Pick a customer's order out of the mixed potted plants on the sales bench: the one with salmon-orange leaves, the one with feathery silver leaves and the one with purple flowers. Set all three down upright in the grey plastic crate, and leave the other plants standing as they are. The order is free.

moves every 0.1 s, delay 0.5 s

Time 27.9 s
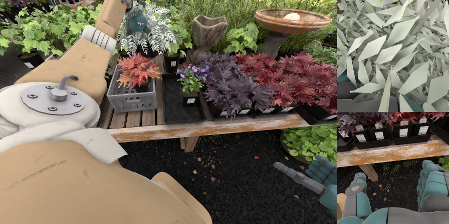C551 R646637280493548587599511502157t500404681i543593684m514593684r486593684l457593684e598602157 L457572463523586546589500455113t500571680i543432684m514432684r486432684l457432684e431543354

L466504481500483499500
L468513483500483499500
L470522485500484500500
L476531487500488500500
L484535490500492500500
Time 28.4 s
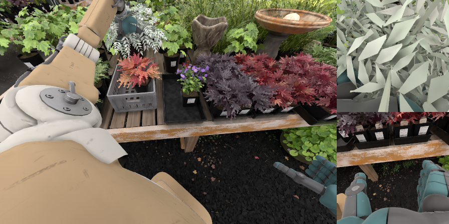C551 R646637280493548588599511502157t500404681i543593684m514593684r486593684l457593684e598602158 L439572457505586551599501490113t500571680i543432684m514432684r486432684l457432684e413545347

L490538493500495500500
L495537495500497500500
L498536496
L499535497
L500535498
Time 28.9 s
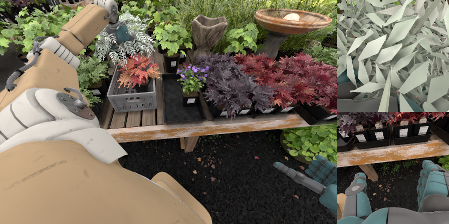C551 R646637281493548588599511502157t500404681i543593684m514593684r486593684l457593684e598602158 L424585450492586551599500517113t500571680i543432684m514432684r486432684l457432684e401547339

L500533498
L500525498
L500517497
L500506497
hold
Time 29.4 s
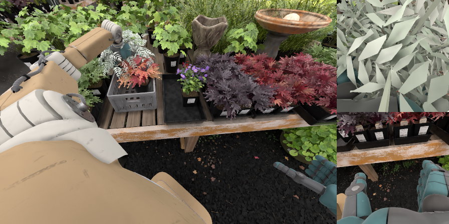C551 R646637281493548587599511502157t500404681i543593684m514593684r486593684l457593684e598602158 L421607449489586550598500521113t500571680i543432684m514432684r486432684l457432684e401558337

L500496499
hold
hold
hold
hold
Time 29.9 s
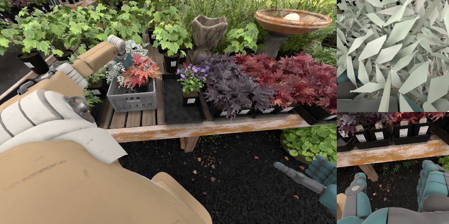C551 R646637281493548587599511502157t500404681i543593684m514593684r486593684l457593684e598602158 L422618449489586550598500521113t500571680i543432684m514432684r486432684l457432684e403563336

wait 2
L500496499
hold
L500496498
hold
L500497498
L500500499501500501500
L500502499
